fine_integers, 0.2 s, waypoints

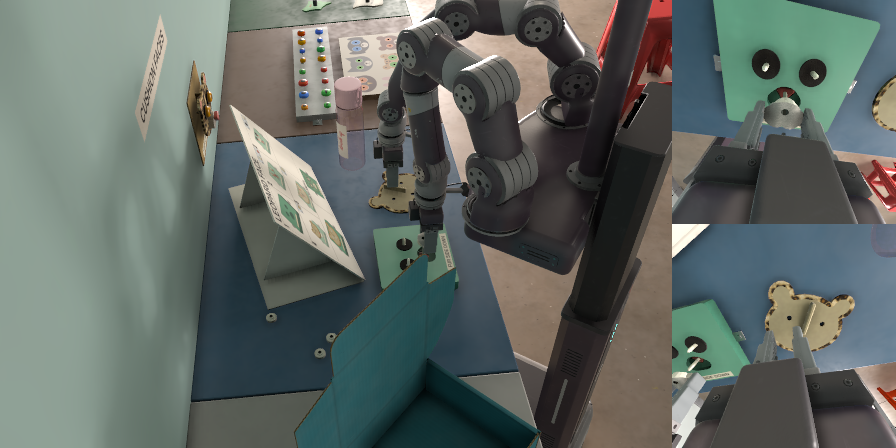R 417 -16 89, 0 0 -100, 57 -82 0, 26. L 239 120 77, 0 0 -100, 60 -80 0, 53. Base. Camera -261 1121 1229, 44 -57 -70, -83 -56 -6
41737,-1606,8877,-29976,-9354,9,2565,23876,11994,7739,29769,9925,32,5302,0,0,0

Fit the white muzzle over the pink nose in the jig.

41776,-1543,8853,-29982,-9356,29,2565,23983,12023,5667,29827,9771,6,5285,-32,39,-10
